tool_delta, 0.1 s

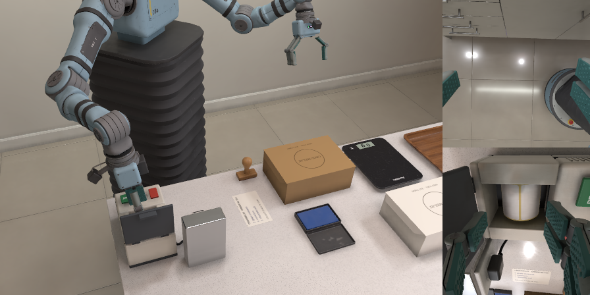R -198 757 720, 15 99 -6, -31 10 95, 67. L 311 695 1360, 13 91 -40, -93 -2 -36, 120. Camera 1780, 0 62 78, 100 0 0

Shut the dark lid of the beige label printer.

R499499501499500500500 L500499501
